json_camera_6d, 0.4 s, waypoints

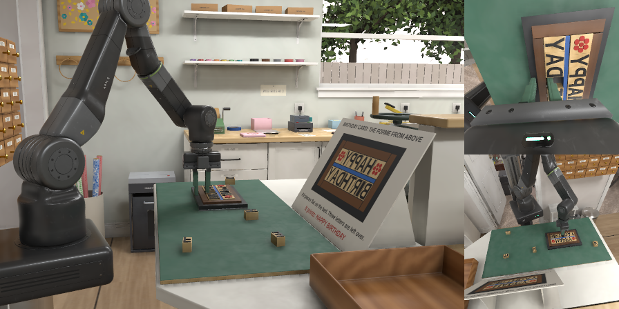R -93 112 1322, -1 99 16, 98 -2 18, 22. Camera 355, 0 -99 -16
{"arm": {"position": [-0.093, 0.112, 1.322], "rotation": [-0.183, -0.155, 0.971, 0.983, -0.023, 0.182], "gripper": 0.022}}

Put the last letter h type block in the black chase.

{"arm": {"position": [-0.089, 0.081, 1.310], "rotation": [-0.183, -0.154, 0.971, 0.983, -0.022, 0.182], "gripper": 0.022}}
